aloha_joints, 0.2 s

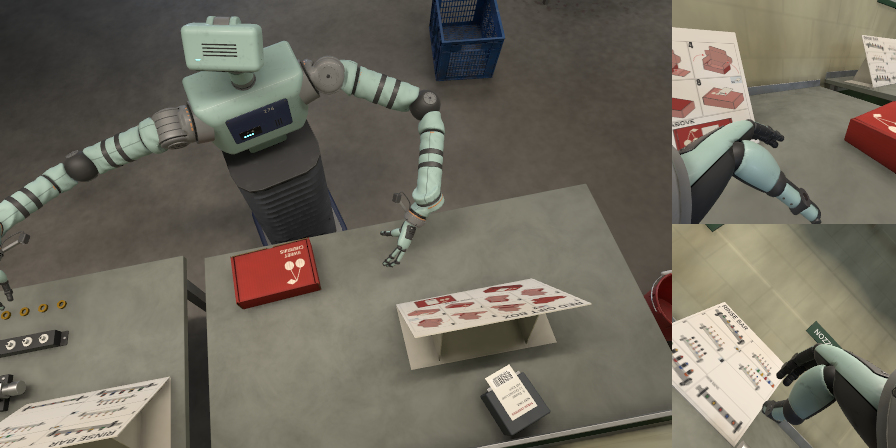R joints -19 75 55 56 -71 61 105, 347 -790 1097, 66 -9 -75, 74 -11 67, 31, tips 13 17 104, 18 61 105, 4 61 105. L joints 51 65 -53 87 133 -43 11, 545 197 893, -23 -67 -71, -94 33 0, 81, tips 13 10 103, 18 -89 104, 3 -90 105. Torso joints 233. Base. Camera 986 -29 2096, -43 9 -90, 38 92 -9
[0.898, 1.136, -0.928, 1.518, 2.326, -0.758, 0.193, 1.00, 0.013, 0.010, 0.103, 0.018, -0.089, 0.104, 0.003, -0.090, 0.105, -0.334, 1.311, 0.961, 0.975, -1.243, 1.058, 1.826, 0.39, 0.013, 0.017, 0.104, 0.018, 0.061, 0.105, 0.004, 0.061, 0.105, 0.233, 0.000, 0.000, 0.000]

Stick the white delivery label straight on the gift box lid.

[0.898, 1.137, -0.928, 1.520, 2.326, -0.757, 0.194, 1.00, 0.013, 0.010, 0.103, 0.018, -0.089, 0.104, 0.003, -0.090, 0.105, -0.336, 1.310, 0.963, 0.977, -1.243, 1.058, 1.826, 0.38, 0.013, 0.017, 0.104, 0.018, 0.061, 0.105, 0.004, 0.061, 0.105, 0.233, 0.005, 0.015, 0.116]
